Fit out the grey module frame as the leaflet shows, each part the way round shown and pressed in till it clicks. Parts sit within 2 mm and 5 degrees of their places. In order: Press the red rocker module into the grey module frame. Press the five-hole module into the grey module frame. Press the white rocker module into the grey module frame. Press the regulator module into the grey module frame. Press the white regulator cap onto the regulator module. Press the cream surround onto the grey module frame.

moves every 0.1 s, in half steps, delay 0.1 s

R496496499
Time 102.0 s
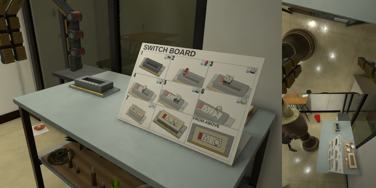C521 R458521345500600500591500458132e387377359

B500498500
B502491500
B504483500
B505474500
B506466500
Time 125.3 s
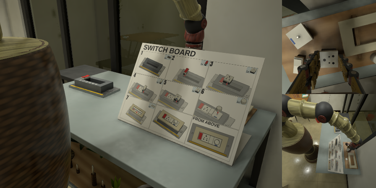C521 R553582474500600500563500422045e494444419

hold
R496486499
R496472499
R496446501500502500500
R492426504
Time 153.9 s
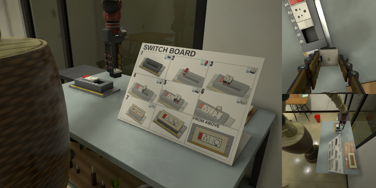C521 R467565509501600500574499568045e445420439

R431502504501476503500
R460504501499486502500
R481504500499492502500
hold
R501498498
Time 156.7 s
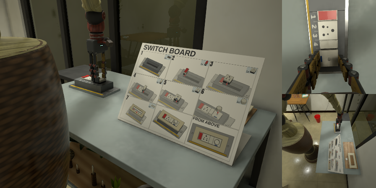C521 R450577510500600500558500581045e437428443

R502514494
R500516494
R500520494
hold
R502516494
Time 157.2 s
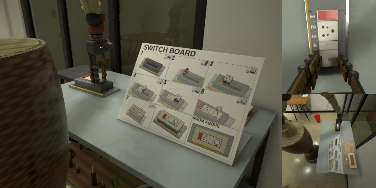C521 R450579511500600500558500581045e437429444

R502506494
R501496496
R501492496
R501490496
hold
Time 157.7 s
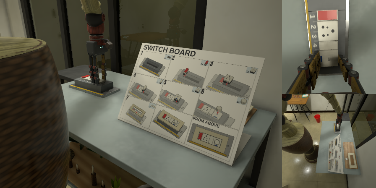C521 R450579511500600500558500581045e437429444

hold
R499494496500500500500
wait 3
R499494496500500500511
hold
hold
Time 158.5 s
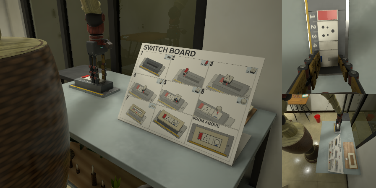C521 R450579511500600500558499581045e437428444

hold
hold
R501496496
hold
hold
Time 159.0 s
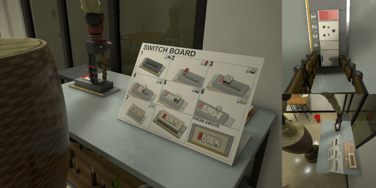C521 R450578510500600500558499581056e436428444

R503492499
R503480499
R508468496500500500482
R516460495500498500500
R535464491500494500500
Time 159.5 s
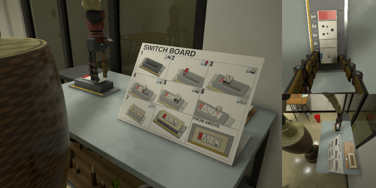C521 R451574510500600500558499581056e437426443

R560478487499490502500
R586492479499484502500
R612498471500480500500
R626496465501476498500
R631496458500474500500
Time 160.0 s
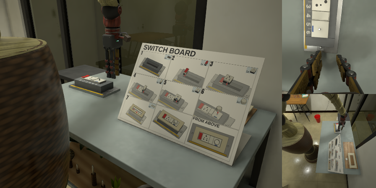C521 R473571506500600500546500589038e447424439

R632496454500474500500
R629496449501474498500
R626496446501474498500
R624496441501474498500
R623496438501474498500
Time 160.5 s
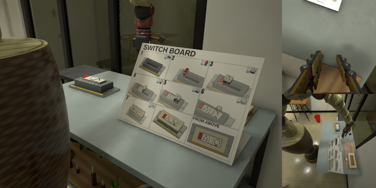C521 R507571493499600500524500597038e467426432

R618498435501474498500
R614498431499474497500
R609498428499474497500
R606496424501474498500
R601496420501474498500
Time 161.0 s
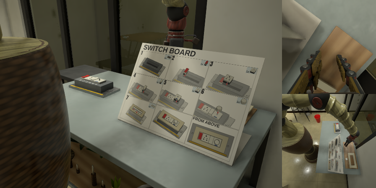C521 R538571475499600500500500600038e484429421

R598498417501474498500
R592502415498474499500
R585510417498474499500
R574522426499478497500
R556532437501482498500
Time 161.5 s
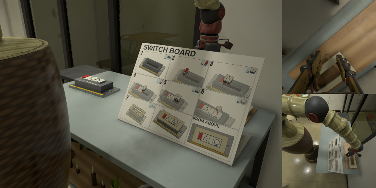C521 R564573454499600500476499597038e499434408

R537536453501488498500
R521530469499492497500
R507518486
R501504496
hold
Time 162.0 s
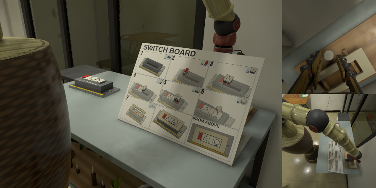C521 R572581445500600500468500595038e505441403

R496498499
hold
hold
hold
hold
R494494500
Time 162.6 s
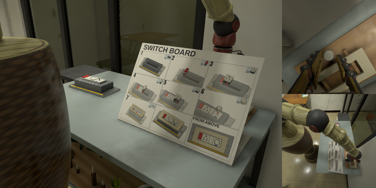C521 R572581445500600500468500595038e505442403

hold
hold
hold
R496506499
R497514497
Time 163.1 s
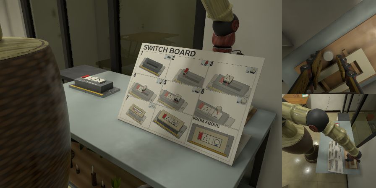C521 R572581445500600500468500595038e505441403

R497522497
R499520497
R499514497
R498508499
hold
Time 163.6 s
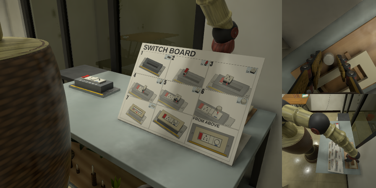C521 R572587445500600500468500595038e506446403

hold
hold
R496496499500500500481
hold
hold
hold
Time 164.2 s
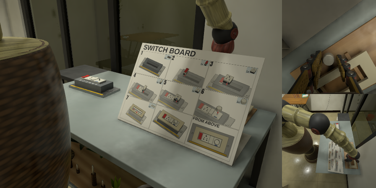C521 R571587445500600500468500595035e506447404

hold
hold
hold
hold
hold
